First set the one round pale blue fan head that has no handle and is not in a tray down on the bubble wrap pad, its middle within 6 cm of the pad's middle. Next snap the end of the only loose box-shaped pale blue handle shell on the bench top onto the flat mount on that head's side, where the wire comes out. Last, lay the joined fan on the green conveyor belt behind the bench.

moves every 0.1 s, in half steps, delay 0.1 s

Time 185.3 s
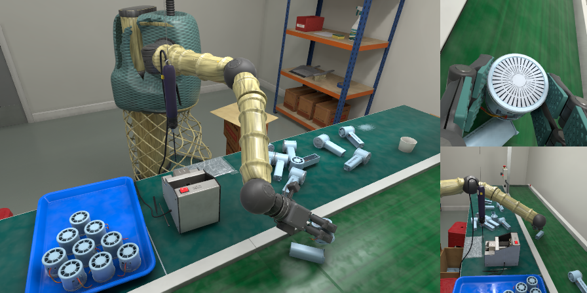C531 R575648391581557511542456421052e520575497

R485496514484472497500
R491498513489478498500
R493498510493486499500
R496496504496492499500
hold
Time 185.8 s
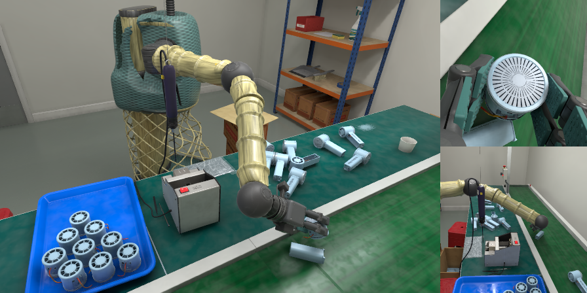C531 R572648394579558522557446438052e518577495

hold
hold
R492506515510502495500
R487512526519502493500
R487512523519500493500
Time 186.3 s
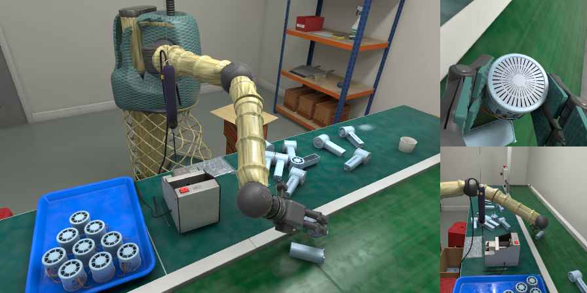C531 R571648395579556524557447437052e517578495

R491506516512498495500
R493502510507500498500
hold
hold
R501498501
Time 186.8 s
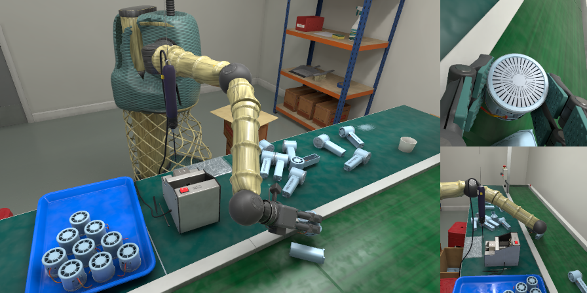C531 R569650399581550530555452431052e516578494

R500498503
R495496512
R491492522
R489490528
R489490528
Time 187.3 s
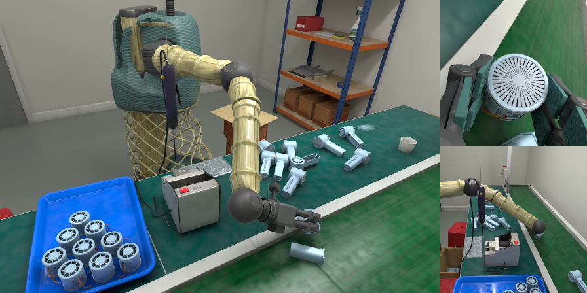C531 R568650401581550529554452431052e518576496

R489492528
R487494526
R487498526
R490498526
R491500522
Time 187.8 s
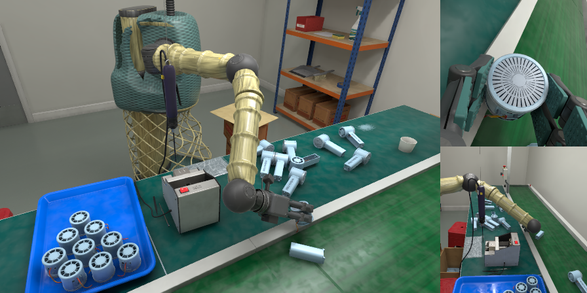C531 R564649408581550529554452432052e523572501

R494500516
hold
hold
hold
R506500500505494510500
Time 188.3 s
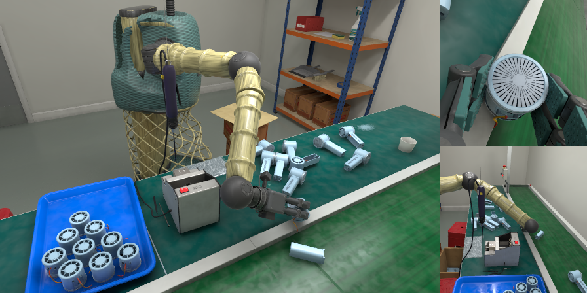C531 R563649411581550530555452432052e524570503

R510502498510488519500
R514504496510484525500
R512504495510486525500
R511502497511486523500
R511500497511486521500
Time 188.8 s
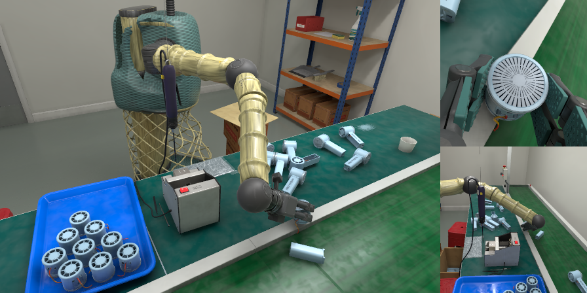C531 R566650410566561543570470436052e522576499

R511500497509490516500
R505500497505492512500
hold
hold
R500498503
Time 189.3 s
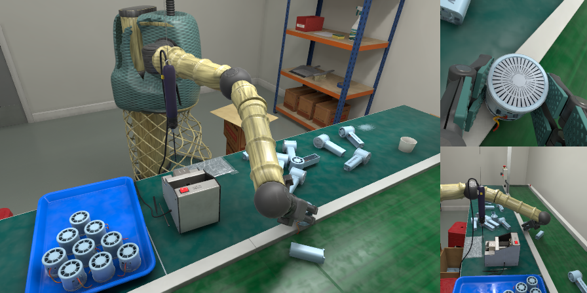C531 R568651409555566551578482440052e517582494

hold
R500498503501500501500
R502500507503500505500
R502502513503500508500
R505502515505500510500
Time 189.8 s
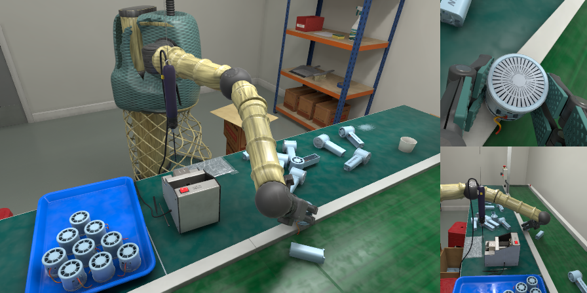C531 R568651410553566552578485440052e517582494

R505502515505500510500
R502502515505500510500
R502502515506500508500e501498499
R505502512505498507500e496494499
R503500508503498505500e494492497
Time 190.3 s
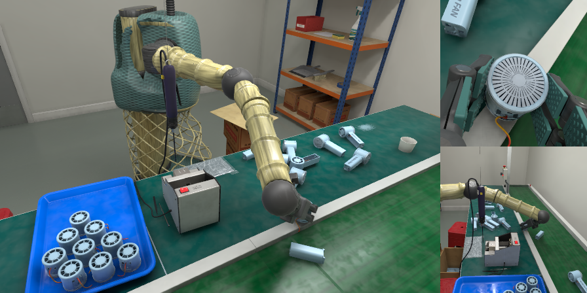C531 R569652414548568556579494439052e519583496

hold
hold
hold
hold
R497474506499502501500
R495452509497506503500e518450519
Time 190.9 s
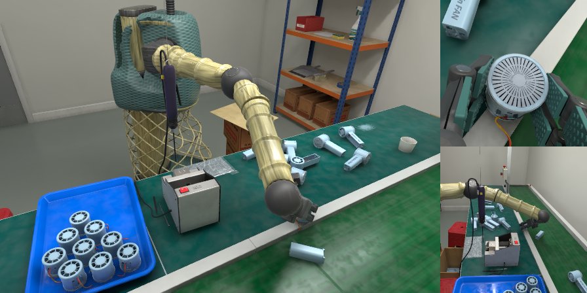C531 R570652414546568557580496440052e518582495

R487452518495512509500e527428533
R477468528494520516500e539432549
R475480534493526520500e549442562
R471488536493528523500e551456569
R466488534493528523500e549466571
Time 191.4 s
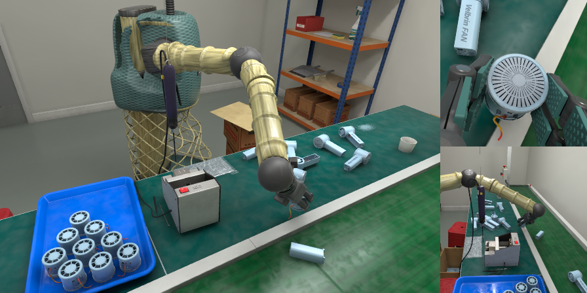C531 R565644419547575546570500428052e527565507

R463492532491528522500
R465492533493528523500
R467490537493528523500
R466488534491528525500
R466490534491530525500
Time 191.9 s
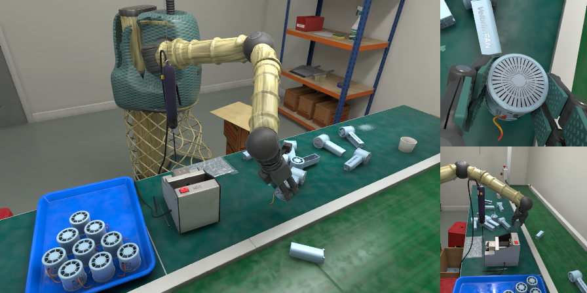C531 R556641428542586528547506412052e539557526

R466490534493530523500
R466490534491530522500
R466490534491528522500
R466490534493528523500
R466492534493530523500
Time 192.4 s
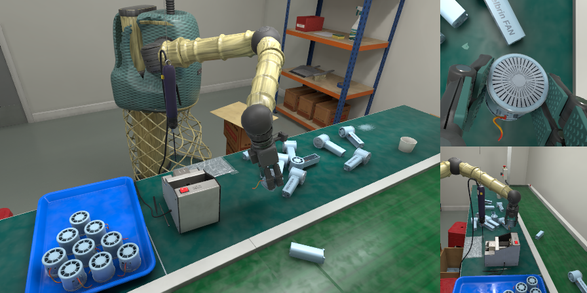C531 R546638437529595511520505402052e548556545

R465492533491530525500
R464492535493528526500
R462494536496526526500
R454500539499522528500e518540551
R448504542500516533500
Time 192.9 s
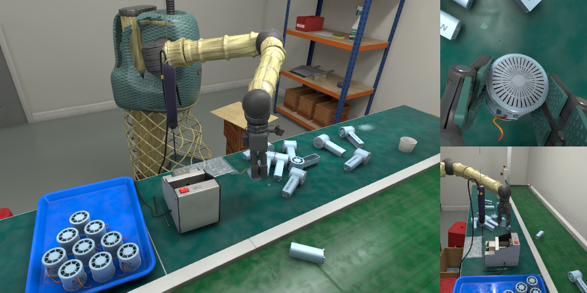C531 R536636447509600500493500400052e554561562

R444508544503514535500
R443510546508514536500
R442512544508512536500
R442512544506512538500
R440514543506512538500
